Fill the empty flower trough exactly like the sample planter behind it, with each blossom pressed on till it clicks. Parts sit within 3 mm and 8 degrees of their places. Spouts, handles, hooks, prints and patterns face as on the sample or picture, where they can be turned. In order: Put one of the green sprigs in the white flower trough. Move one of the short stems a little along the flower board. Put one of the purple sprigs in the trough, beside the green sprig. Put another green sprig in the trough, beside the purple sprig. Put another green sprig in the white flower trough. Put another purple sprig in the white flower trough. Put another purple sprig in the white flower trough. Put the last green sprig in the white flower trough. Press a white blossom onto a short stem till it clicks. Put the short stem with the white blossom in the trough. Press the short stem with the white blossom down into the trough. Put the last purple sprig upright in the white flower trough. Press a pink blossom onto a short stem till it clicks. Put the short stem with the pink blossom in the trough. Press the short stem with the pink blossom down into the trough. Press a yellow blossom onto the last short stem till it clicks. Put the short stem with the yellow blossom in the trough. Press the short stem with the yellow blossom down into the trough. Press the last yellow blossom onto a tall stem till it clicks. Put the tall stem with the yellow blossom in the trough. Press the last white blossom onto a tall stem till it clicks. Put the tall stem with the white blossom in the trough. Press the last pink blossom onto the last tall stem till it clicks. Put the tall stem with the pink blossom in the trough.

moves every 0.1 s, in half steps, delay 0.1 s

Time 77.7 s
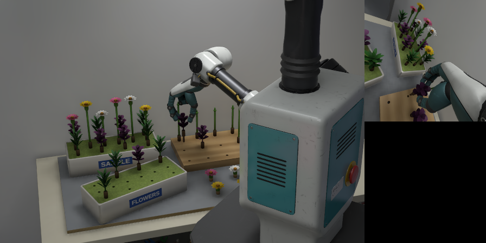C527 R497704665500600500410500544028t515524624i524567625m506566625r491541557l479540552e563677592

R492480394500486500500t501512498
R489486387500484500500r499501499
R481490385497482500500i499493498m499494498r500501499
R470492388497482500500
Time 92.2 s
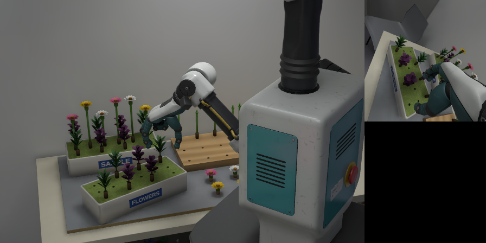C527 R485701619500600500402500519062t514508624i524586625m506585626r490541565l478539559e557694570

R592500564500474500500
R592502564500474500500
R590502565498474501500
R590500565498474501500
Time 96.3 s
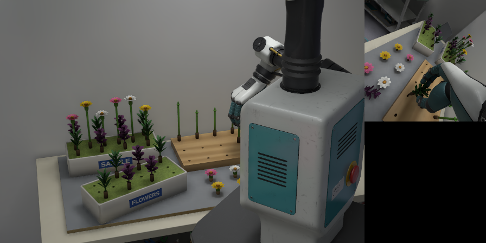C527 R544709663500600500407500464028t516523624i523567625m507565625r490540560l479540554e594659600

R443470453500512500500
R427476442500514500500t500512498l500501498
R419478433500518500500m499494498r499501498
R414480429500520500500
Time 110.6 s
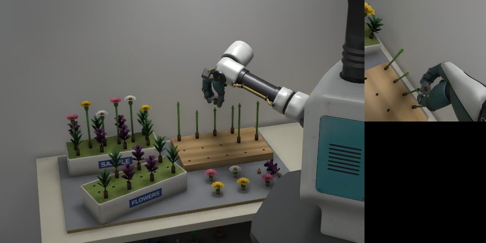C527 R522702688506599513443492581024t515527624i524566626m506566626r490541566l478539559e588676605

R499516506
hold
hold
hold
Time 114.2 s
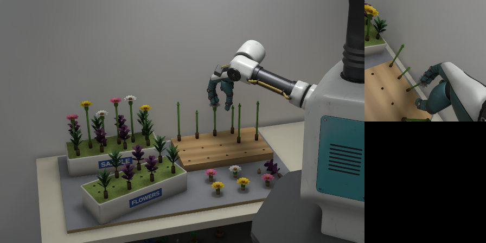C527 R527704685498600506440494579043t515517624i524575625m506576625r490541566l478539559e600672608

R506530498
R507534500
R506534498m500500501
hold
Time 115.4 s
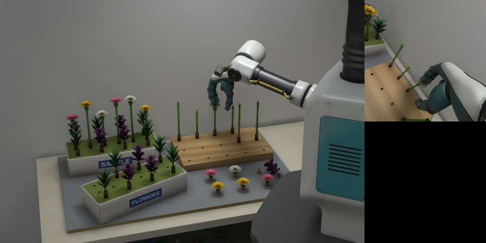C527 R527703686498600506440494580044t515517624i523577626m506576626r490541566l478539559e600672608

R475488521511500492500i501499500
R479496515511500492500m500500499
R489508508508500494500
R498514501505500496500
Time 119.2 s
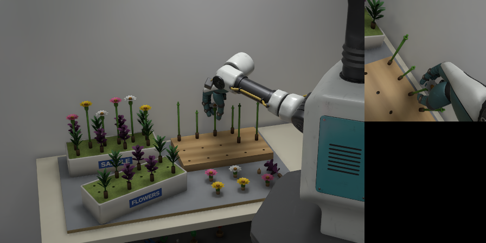C527 R522716691503600505440498580018t515530625i524563626m506563625r490540566l479539559e583676605

Rt500505500i500493500m500495500
Rt499505500i500493500m500495500
Rt499505500i499493499m500495500
Rt500501500i499497499m500495500
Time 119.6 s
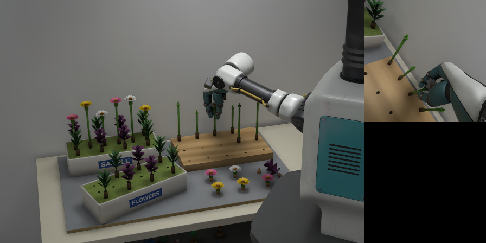C527 R522716691503600505440498580006t515535625i524555626m506557625r490540566l479539559e583676605

Rm500495500
Rt501505498i499497499m500499499
Rt501510497i499495498m500499498r500500498l500500499
Rt501513496i499493498m500498498r500500497l500500497
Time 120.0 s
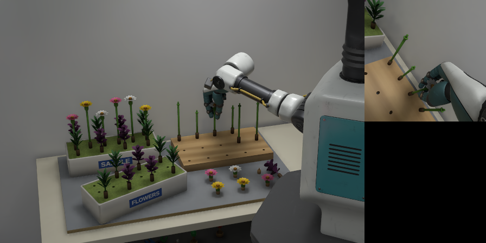C527 R522716691503600505440498580002t515536624i524554626m506553625r490540566l479539559e583676605

Rt500512497
Rr500500497
Rt501510497m500499499r500500497l501500498
Rl501501498
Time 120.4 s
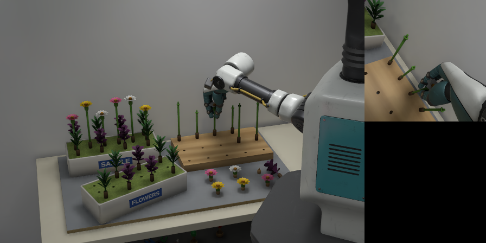C527 R522716691503600505440498580000t514539624i524553626m506551624r491540563l479539556e583676605

Rt502510497r500500497l500501498
Rl500500498
Rr499500497l500500498
R500484497
R500468497r500501498l500501498
R500448497500498500500
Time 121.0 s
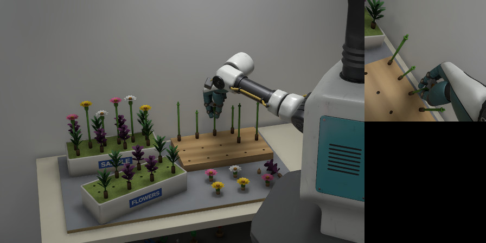C527 R522716691504600505440498580000t514539624i524553626m506551623r490540558l479540553e583676605

R501432494500492500500
R495426484500488500500r499501499l500501499
R490436463500484500500
R481450440500478500500
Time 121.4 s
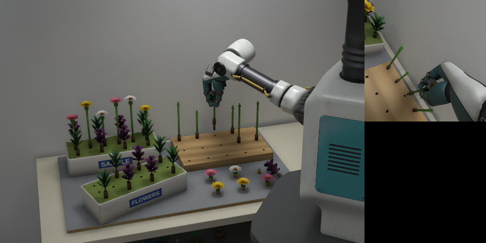C527 R522704690503600505436498577000t514539624i524553626m506551623r490541557l479541551e585672608

R474460417500474500500r500502499
R468468402498468501500
R466474396498466501500
R464476397498464501500
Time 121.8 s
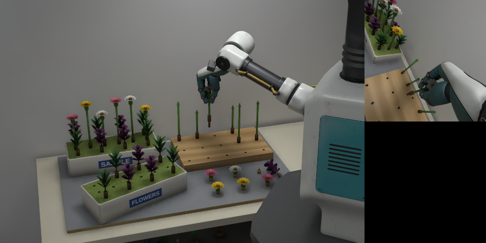C527 R516696675502600506424498564000t514539624i524553626m506551623r490543556l478542551e592674608

R461478400500462500500
R456482403499462498500
R453482408497462500500
R447480415498462501500
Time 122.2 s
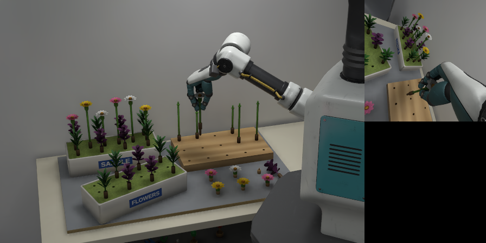C527 R509692655501600506410498543000t514539624i524553626m506551623r490543556l478542551e592677605

R445480419498460501500
R441480422500462500500
R437480427500462500500
R429480430500462500500
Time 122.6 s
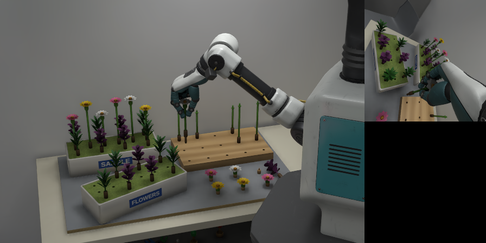C527 R497689639499600506401498516000t514539624i524553626m506551623r490543556l478542551e580682599

R424480434497462500500
R418480436497462500500t503509497i498493497m500499499
R415482438500464500500
R412486438501464502500
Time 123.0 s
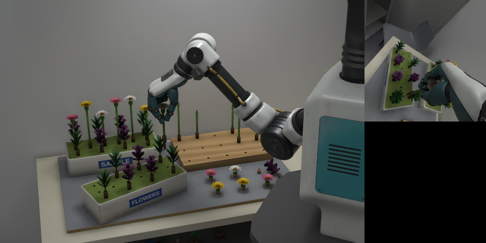C527 R482685626498600505401499489000t514539624i524552625m506551623r490543556l478542551e559682590

R415492438501466502500
R423502445500470500500
R438518456500476500500
R459536471500480500500
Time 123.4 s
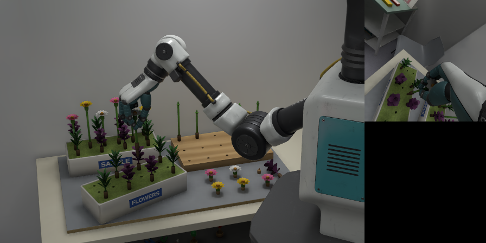C527 R464684614497600504406499466000t515539624i524551624m506550622r490543556l478542551e541676581

R480552483501484502500
R494552492501486502500
R501546494498490501500
R500528497498494501500
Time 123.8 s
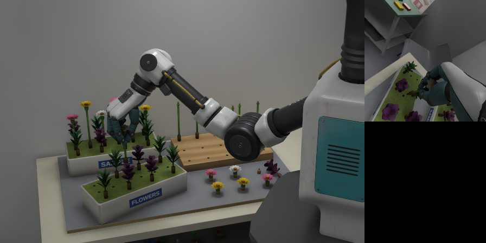C527 R458694610497600504411499454000t515539624i524551624m506550622r490543556l478542551e538675577

hold
hold
hold
hold
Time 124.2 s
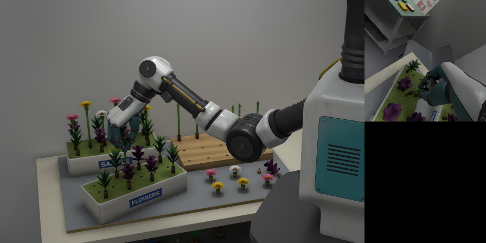C527 R458698610496600503413498452000t515539624i524551624m506550622r490543556l478542551e539676577

R503504500
R504514502
R503520500502500499500t501509498i499496499m500498500
R502516499
R502508496
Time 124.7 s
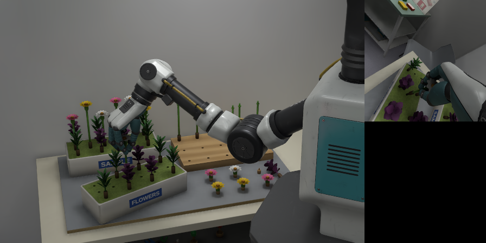C527 R458701610496600503412498452000t515539624i524551625m506550622r490543556l478542551e540677577

R502502496
hold
hold
hold
Rt501505499i499497499m499500500
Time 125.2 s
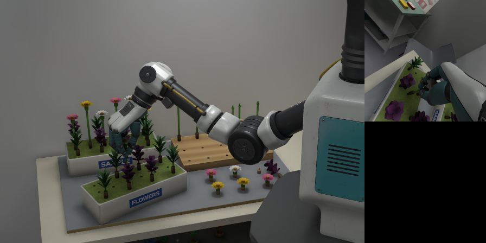C527 R458702610496600504412499452000t514539624i525552625m506549623r490543556l478542551e540677577

Rt500499500i500501500m500499500
R502498496t500498500i500502500m500502500
Rt500496500i500504500m501505500
Rt500490500i501511500m501513501r500499502l500499501
Rt501478499i500525499m501523501r500500504l501497503
Rt501483500i500519500m500522502r500499505l500499504
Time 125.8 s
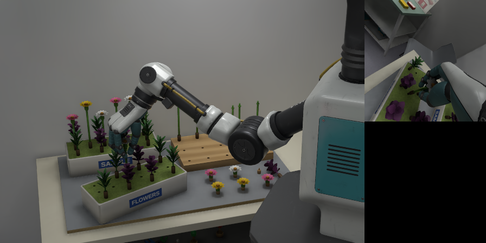C527 R458703610497600504412499452007t514534624i525558625m507555623r490543556l478542551e540677577

Ri499511500r500497505l500499503
Ri499502500m499505501r500497504l500501504
Ri499500500r500498503l501499504
Rr500500502l501499504
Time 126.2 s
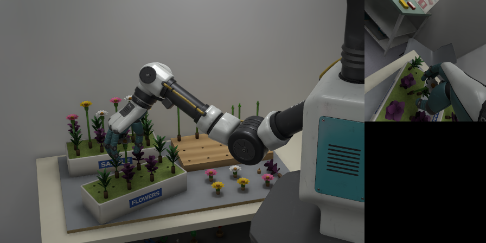C527 R458703610497600504412499452044t515517624i524576625m507576625r490540562l478540555e540677577

Rr500500502
R500494497
R500492497r500501502
R502490496
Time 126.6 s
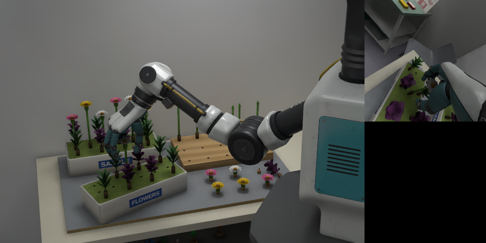C527 R458702610496600504412499452044t515517624i524576625m506576625r490540565l479539559e540677577

R502488496m500501500
R502490496
R502492496
R502494496
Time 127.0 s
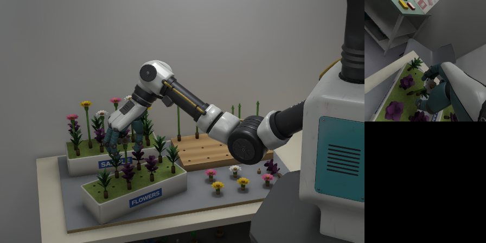C527 R458701610496600504412499452044t515517624i524576625m506576625r490541566l479539559e540677577

hold
R500496497
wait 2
R504456495
R506422495
R502422496
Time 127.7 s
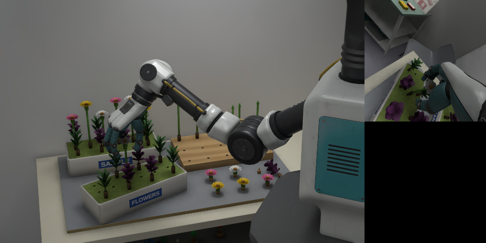C527 R459699610497600504412499452044t515517624i524576625m506577625r490541566l479539559e539677577

R497452492
R482476486500500500500
R470488482
R469498481
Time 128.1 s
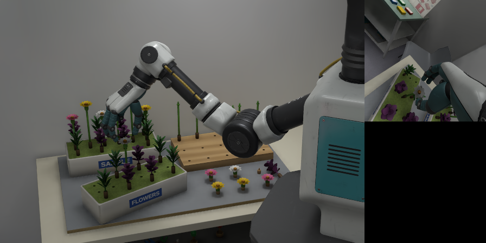C527 R458688609496600504412499452044t515517624i524576625m506577625r490541566l479539559e536673578

R475502483
R487508489
R496508495
R497506500
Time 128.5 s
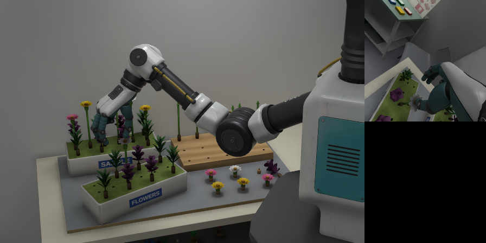C527 R452689606496600504413499452044t515517624i524576625m506577625r490541566l479539559e532670575

R494502499
R496506498
R499514498
R500518497
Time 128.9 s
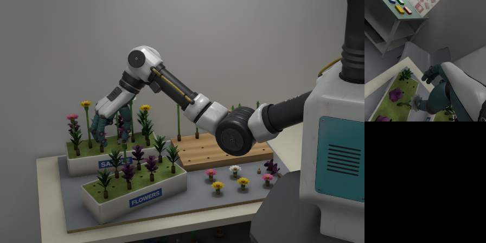C527 R451690606496600504412499452044t515517624i524576625m506577625r490541566l479539559e532670575

R502520496
R502520496
R503520498
R503514498
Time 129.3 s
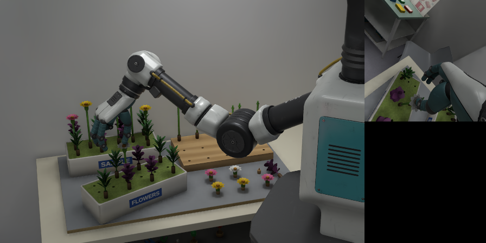C527 R451693606496600504412499452044t515517624i524576625m506577625r490541566l479539559e533671574

Rt500501500
R500510497
R500510497
hold
